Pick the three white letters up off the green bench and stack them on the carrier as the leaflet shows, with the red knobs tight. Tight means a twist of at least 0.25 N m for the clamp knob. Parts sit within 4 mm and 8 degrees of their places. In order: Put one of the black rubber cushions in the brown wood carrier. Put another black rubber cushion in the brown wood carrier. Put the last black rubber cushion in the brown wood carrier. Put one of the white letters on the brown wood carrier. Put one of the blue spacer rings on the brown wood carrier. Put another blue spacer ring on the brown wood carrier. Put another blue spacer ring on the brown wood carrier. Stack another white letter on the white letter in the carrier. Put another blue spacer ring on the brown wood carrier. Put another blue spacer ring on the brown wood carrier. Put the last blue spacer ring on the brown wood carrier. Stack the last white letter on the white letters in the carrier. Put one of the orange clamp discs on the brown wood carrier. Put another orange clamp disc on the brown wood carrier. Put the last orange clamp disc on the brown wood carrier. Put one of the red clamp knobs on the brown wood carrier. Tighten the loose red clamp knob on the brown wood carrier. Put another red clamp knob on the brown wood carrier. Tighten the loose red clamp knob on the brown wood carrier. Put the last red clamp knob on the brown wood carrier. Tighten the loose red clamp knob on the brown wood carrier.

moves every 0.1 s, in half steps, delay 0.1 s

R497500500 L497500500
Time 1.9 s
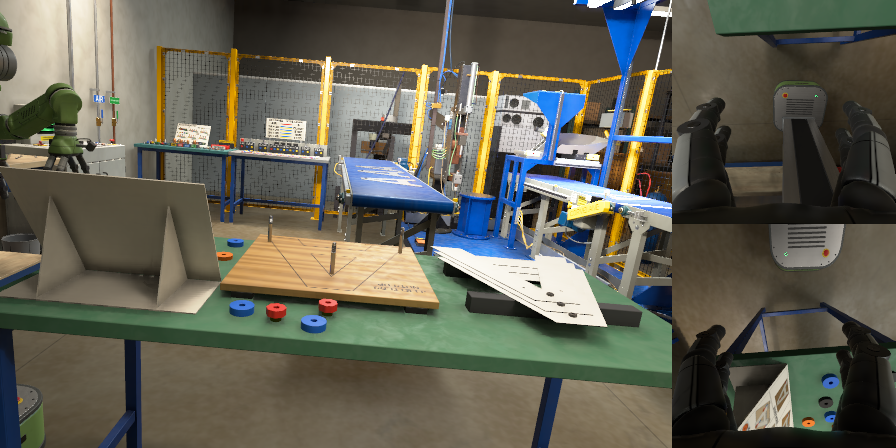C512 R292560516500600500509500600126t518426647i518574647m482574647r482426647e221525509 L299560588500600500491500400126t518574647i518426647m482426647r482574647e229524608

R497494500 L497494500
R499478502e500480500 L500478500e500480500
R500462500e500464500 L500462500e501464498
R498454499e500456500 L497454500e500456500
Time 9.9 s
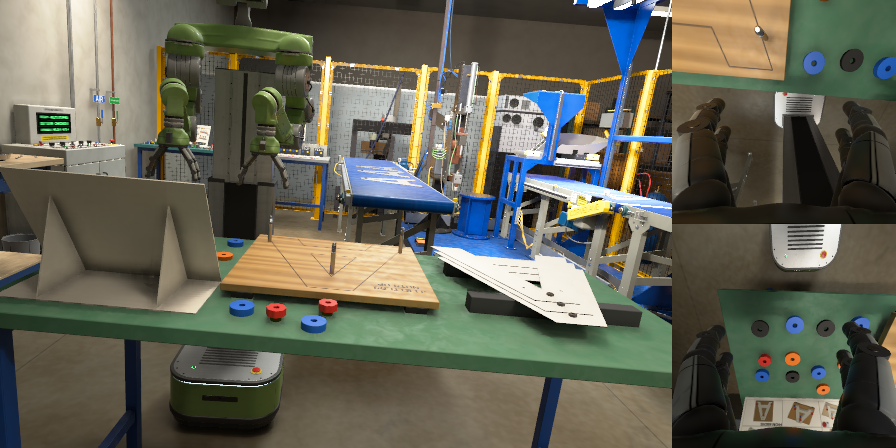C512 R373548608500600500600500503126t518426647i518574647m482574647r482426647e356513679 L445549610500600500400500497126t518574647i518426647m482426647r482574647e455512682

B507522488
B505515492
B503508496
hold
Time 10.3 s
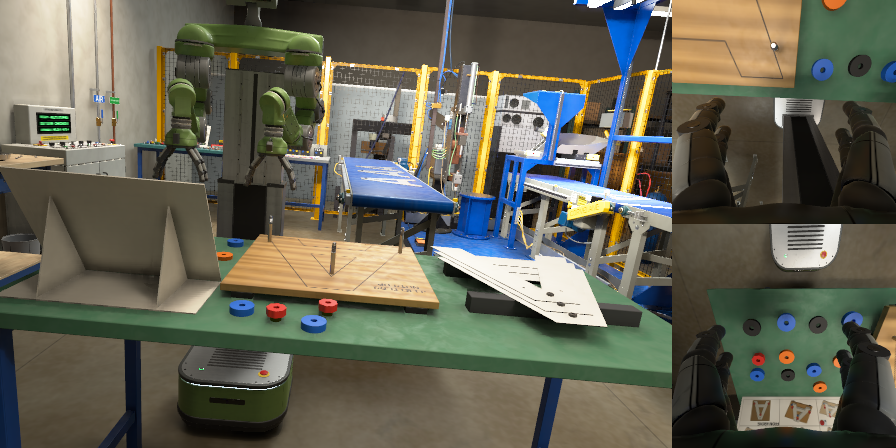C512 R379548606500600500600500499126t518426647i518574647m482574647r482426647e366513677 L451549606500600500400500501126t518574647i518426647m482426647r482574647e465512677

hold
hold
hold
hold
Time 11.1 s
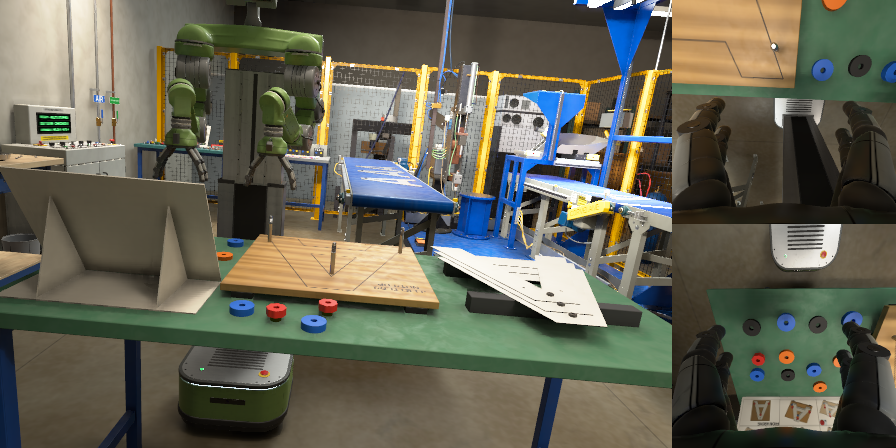C512 R378548606500600500600500499126t518426647i518574647m482574647r482426647e365513677 L450548606500600500400500501126t518574647i518426647m482426647r482574647e464512677

R501498493500498500500t500503500i500498500m500498500r500502500 L496498489500498500500
R503498477500496500500t500508500i500492500m500492500r500508500 L493498474500494500500
R509500451500490500500t500512500i500488500m500488500r500512500 L490500448500488500500
R514500432500486500500t500510500i500489500m500489500r500511500 L486502425500484500500
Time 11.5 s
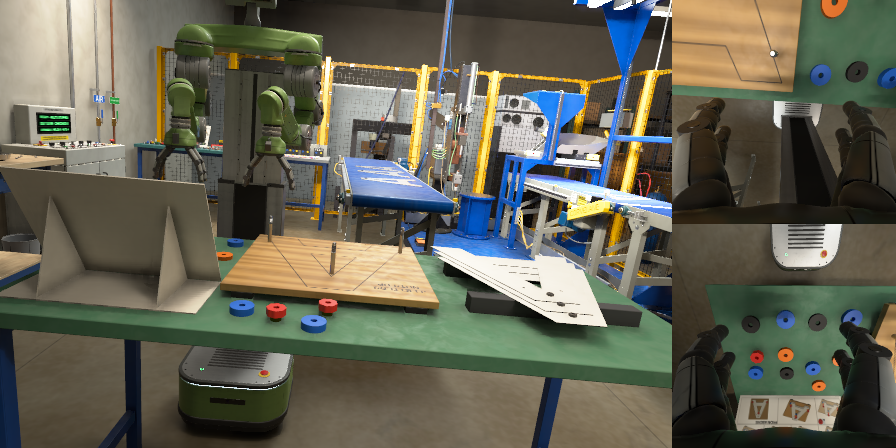C512 R379548601500600500600500503116t518434647i518566647m482566647r482434647e367513671 L449548600500600501400500496126t518574647i518426647m482426647r482574647e463512670

R514502422498484499500t500508500i500489500m500489500r500511500 L486500415500480500500
R511506422498482499500t500506500i500489500m500489500r500511500 L494500418497478500500
R501520442497484500500t500505500i500489500m500489500r500511500 L520500439497478500500
R491538467497486500500t500505500i500489500m500489500r500511500e500520474 L551502462497478500500
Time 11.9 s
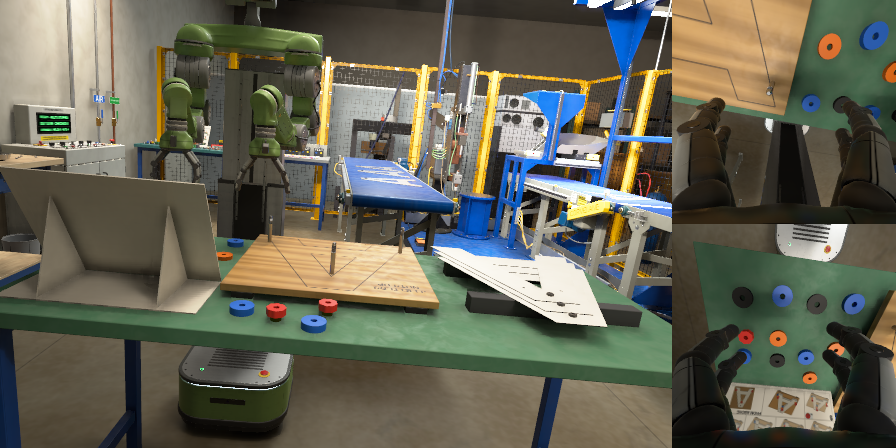C512 R381550586500600501599500514095t518443647i518554647m482554647r482446647e369513659 L448549584500600501402501482126t518574647i518426647m482426647r482574647e461512657

R473558492497484500500t500507500i500496500m500496500r500504500 L582506481497476500500
R458574508498480499500t500508500i500496500m500496500r500504500 L599508492497474500500
R445578520498478499500t500509500i500497500m500497500r500503500 L605508500497472500500
R436574526497478500500t500503500i500489499m500489499r500511499 L607510504498470499500e525498504
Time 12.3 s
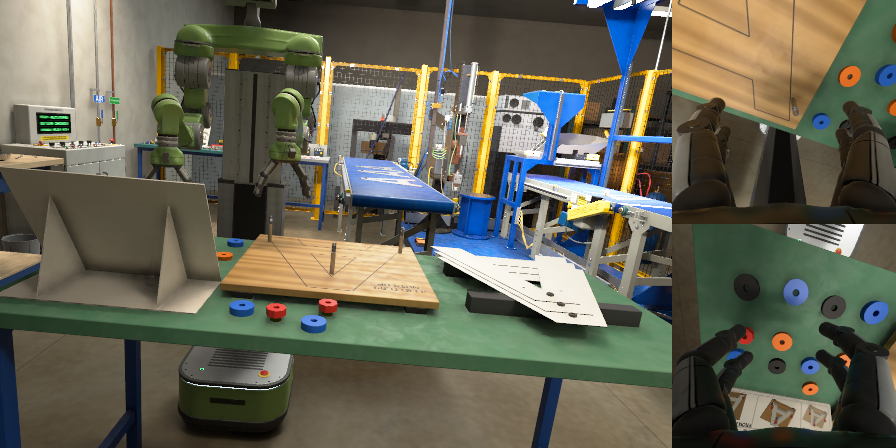C512 R375563584500600501596500527080t518451647i518547647m482547647r482453647e368519657 L466551580499600500407500464126t518574647i518426647m482426647r482574647e464513652

R432570530497478500500t500498500i500499500m500499500r500501500 L608510509500470497500e523490506
R433566533497478500500t500501500i500501500m500501500r500499500 L607508514500472497500
R438562533500482500500 L607506519500472497500
R450554527500486500500 L606504521500470497500
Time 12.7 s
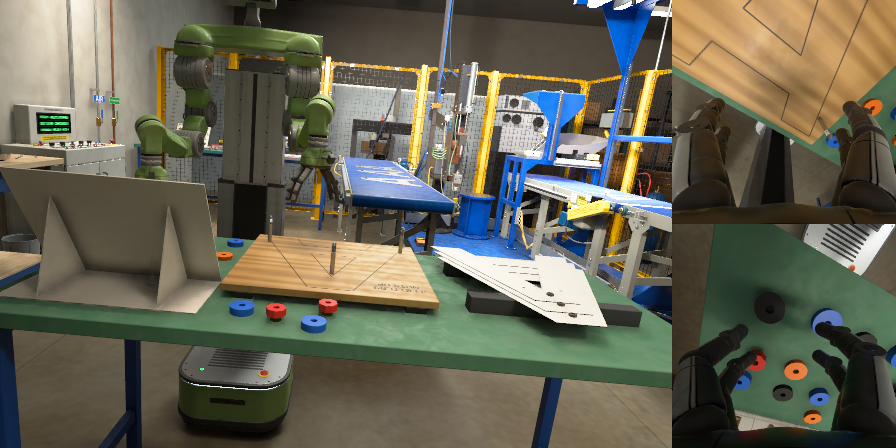C512 R359580591501600500590499544074t518454647i518544647m482544647r482456647e365527667 L492553583500600500418500443126t518574647i518426647m482426647r482574647e471513653

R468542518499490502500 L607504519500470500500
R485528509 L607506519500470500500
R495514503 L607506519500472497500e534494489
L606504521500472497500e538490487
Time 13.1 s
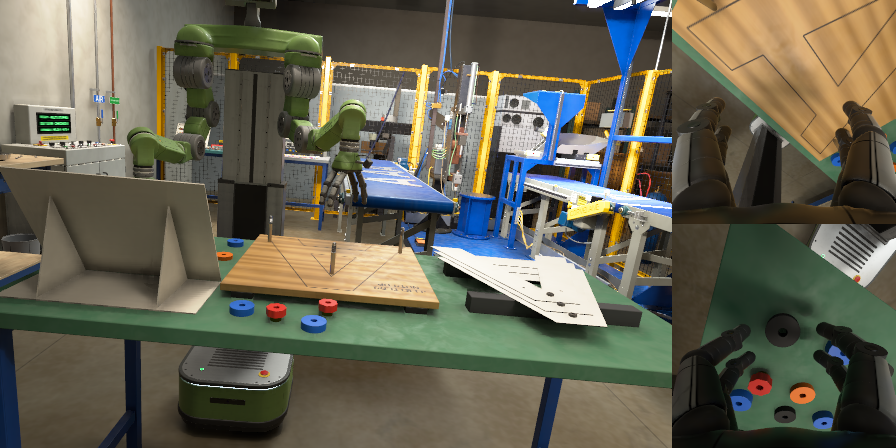C512 R354587593501600500588499548073t518455647i518544647m482544647r482456647e365529669 L513554586499600500431499428126t518574647i518426647m482426647r482574647e477513652

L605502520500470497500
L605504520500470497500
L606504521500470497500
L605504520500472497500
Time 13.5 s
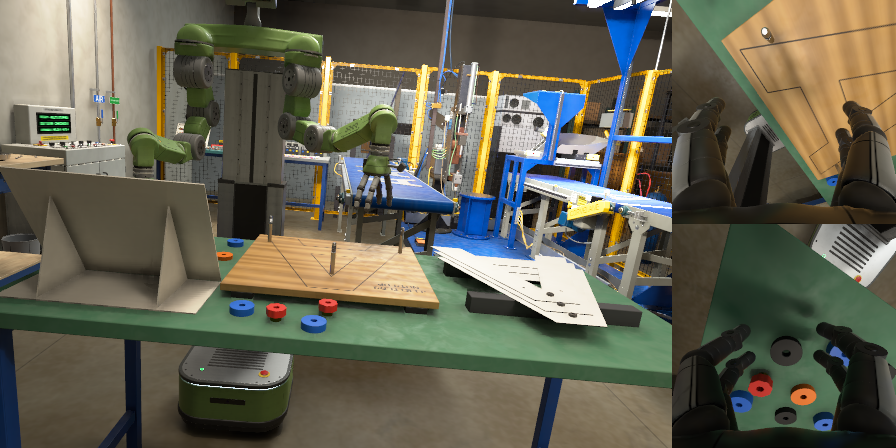C512 R354587593500600500588500548073t518455647i518544647m482544647r482456647e365529670 L536555591499600500449500414126t518574647i518426647m482426647r482574647e487511648

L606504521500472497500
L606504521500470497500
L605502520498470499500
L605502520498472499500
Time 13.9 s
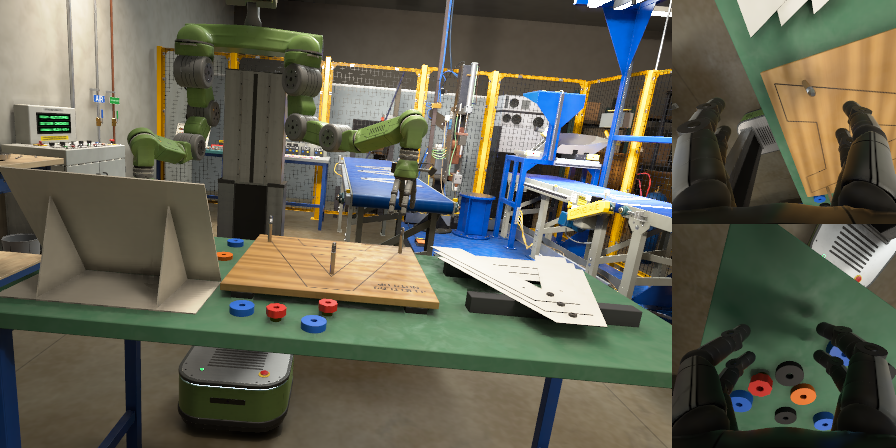C512 R354587593500600500588500548073t518455647i518544647m482544647r482456647e365529670 L562557596499600500471500404126t518574647i518426647m482426647r482574647e504508644

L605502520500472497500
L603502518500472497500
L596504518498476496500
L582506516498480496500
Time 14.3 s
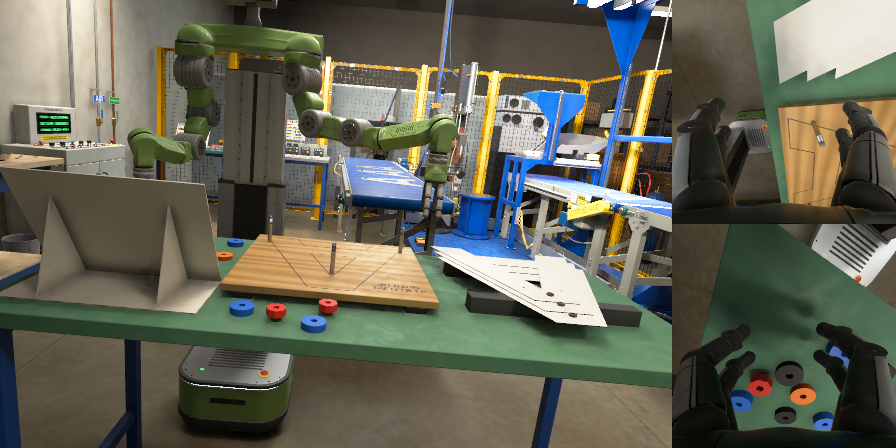C512 R354587593500600500588500548073t518455647i518544647m482544647r482456647e365529670 L582558599499600501489501401126t518574647i518426647m482426647r482574647e516503641

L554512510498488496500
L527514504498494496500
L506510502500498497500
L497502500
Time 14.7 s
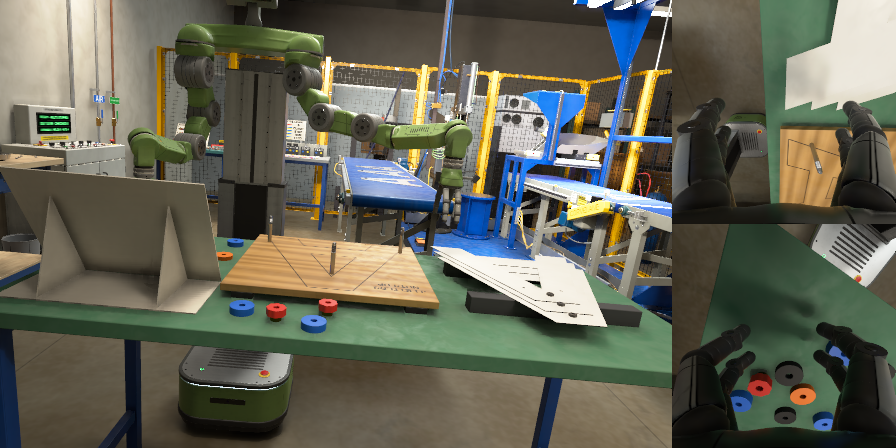C512 R354587593500600500588500548073t518455647i518544647m482544647r482456647e365529670 L593561601499600500498500400126t518574647i518426647m482426647r482574647e526498640

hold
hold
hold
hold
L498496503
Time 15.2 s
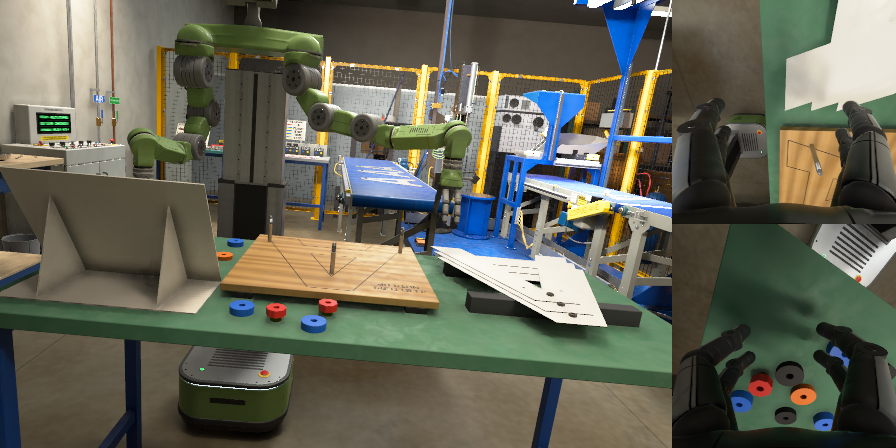C512 R354587593500600500588500548073t518455647i518544647m482544647r482456647e365529670 L592562601500600500497500400126t518574647i518426647m482426647r482574647e526499640

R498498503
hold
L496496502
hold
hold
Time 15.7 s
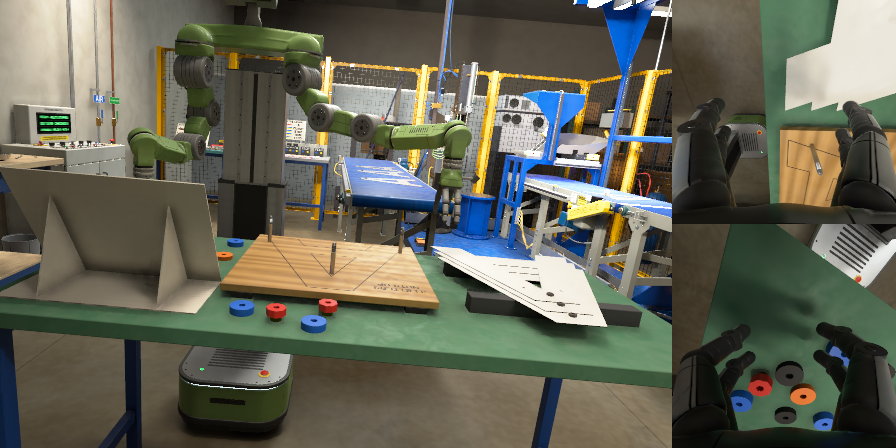C512 R354587593500600500588500548073t518455647i518544647m482544647r482456647e365529670 L592561601500600500497500400126t518574647i518426647m482426647r482574647e525499640

R504498495500510500500
R508498486500524500500
R516496474500548500500
R522496463500568500500
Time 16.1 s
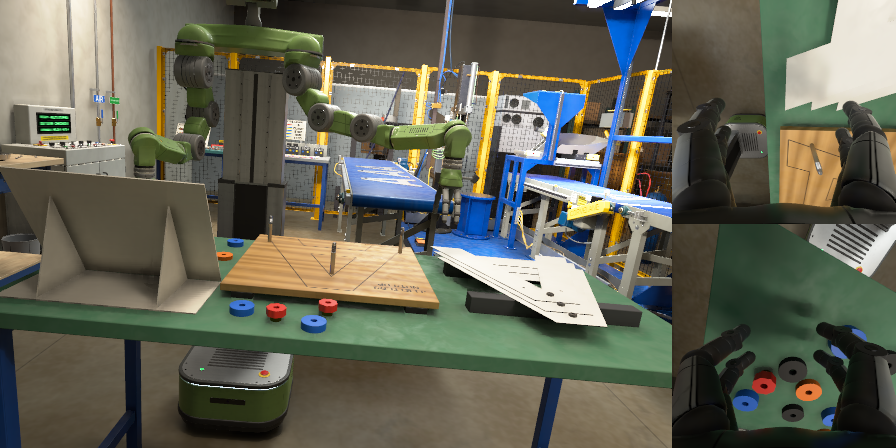C512 R356586591500600500593500536073t518455647i518544647m482544647r482456647e365529668 L592561601500600500497500400126t518574647i518426647m482426647r482574647e525499640

R528494456500582500500
R530494452500588500500
R529494454498586499500
R524494460498578499500
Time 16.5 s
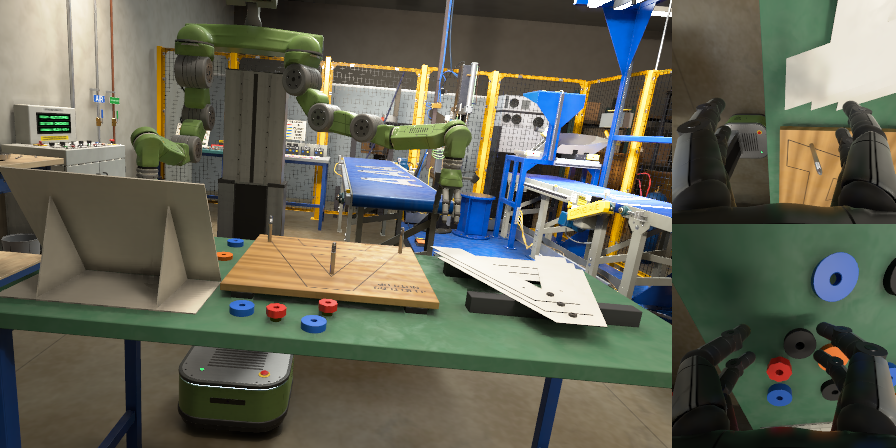C512 R362586581499600500597501475073t518455647i518544647m482544647r482456647e365531659 L592561601500600500497500400126t518574647i518426647m482426647r482574647e525499640

R518494471498556499500
R512496482498536499500
R503498493
R498498499500504500500
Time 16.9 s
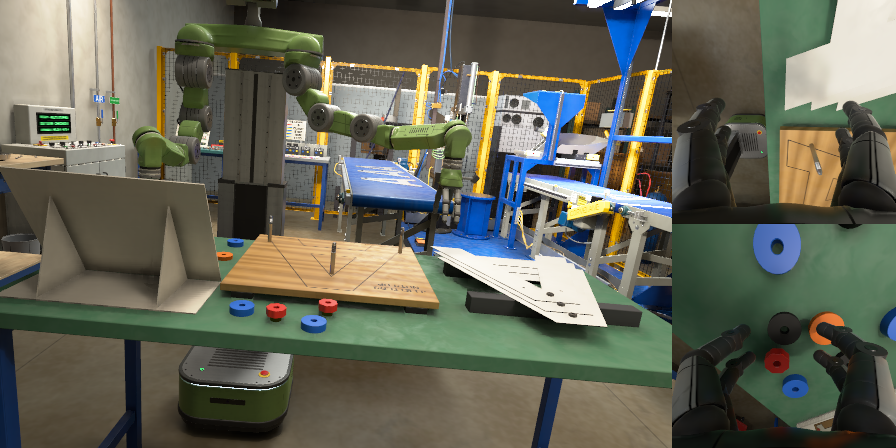C512 R366585575500600500581500441073t518455647i518544647m482544647r482456647e366531652 L592561601500600500497500400126t518574647i518426647m482426647r482574647e525499640

hold
hold
R496506505t500502500i500498500m500498500r500502500
R495514506t500508500i500492500m500492500r500508500
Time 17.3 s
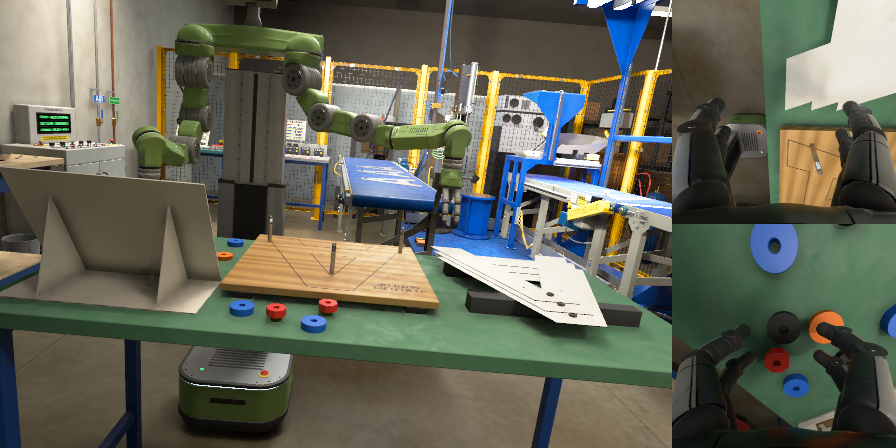C512 R366585575500600500581501441073t518455647i518544647m482544647r482456647e366531651 L592561601500600500497500400126t518574647i518426647m482426647r482574647e525499640

R494520508t500502500i500496500m500496500r500504500
R495522506t500512498i500482497m500482497r500518497
R496522505t500503500i500497500m500497500r500503500
R498522503t500505500i500497500m500497500r500503500
